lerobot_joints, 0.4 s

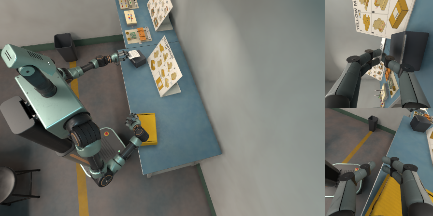R joints -21 25 117 77 -76 1, 340 -134 939, 13 82 -56, 98 -2 21, 13, tips 0 -16 146, 12 14 147, -12 14 146. L joints 6 20 70 127 -22 -108, 658 341 943, 97 -24 -10, -11 1 -99, 0, tips 0 10 146, 12 -1 145, -12 -4 145. Torso joints 810. Base. Camera 138 -589 2167, 32 27 -91, 77 -63 8
{"right_j1.pos": -20.8, "right_j2.pos": 25.2, "right_j3.pos": 117.1, "right_j4.pos": 76.5, "right_j5.pos": -75.5, "right_j6.pos": 0.7, "right_grip.pos": 10, "right_thumb_x.pos": 0.0, "right_thumb_y.pos": -16.0, "right_thumb_z.pos": 145.8, "right_index_x.pos": 11.5, "right_index_y.pos": 14.1, "right_index_z.pos": 146.7, "right_middle_x.pos": -11.5, "right_middle_y.pos": 14.2, "right_middle_z.pos": 146.5, "left_j1.pos": 6.4, "left_j2.pos": 20.4, "left_j3.pos": 69.8, "left_j4.pos": 126.6, "left_j5.pos": -21.8, "left_j6.pos": -108.1, "left_grip.pos": 0, "left_thumb_x.pos": 0.0, "left_thumb_y.pos": 10.0, "left_thumb_z.pos": 146.1, "left_index_x.pos": 11.5, "left_index_y.pos": -1.5, "left_index_z.pos": 144.5, "left_middle_x.pos": -11.5, "left_middle_y.pos": -3.8, "left_middle_z.pos": 144.7, "t1.pos": 810.0, "forward.pos": 0.0, "left.pos": 0.0, "turn_left.pos": 0.0}

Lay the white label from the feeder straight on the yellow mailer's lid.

{"right_j1.pos": -20.7, "right_j2.pos": 25.1, "right_j3.pos": 116.9, "right_j4.pos": 76.5, "right_j5.pos": -75.6, "right_j6.pos": 0.7, "right_grip.pos": 11, "right_thumb_x.pos": 0.0, "right_thumb_y.pos": -16.0, "right_thumb_z.pos": 145.8, "right_index_x.pos": 11.5, "right_index_y.pos": 14.5, "right_index_z.pos": 146.8, "right_middle_x.pos": -11.5, "right_middle_y.pos": 14.1, "right_middle_z.pos": 146.6, "left_j1.pos": 3.7, "left_j2.pos": 22.4, "left_j3.pos": 77.5, "left_j4.pos": 117.9, "left_j5.pos": -18.8, "left_j6.pos": -96.4, "left_grip.pos": 0, "left_thumb_x.pos": 0.0, "left_thumb_y.pos": 2.0, "left_thumb_z.pos": 142.1, "left_index_x.pos": 11.5, "left_index_y.pos": 1.5, "left_index_z.pos": 143.5, "left_middle_x.pos": -11.5, "left_middle_y.pos": -0.7, "left_middle_z.pos": 143.6, "t1.pos": 809.9, "forward.pos": 0.1, "left.pos": -0.1, "turn_left.pos": 0.0}
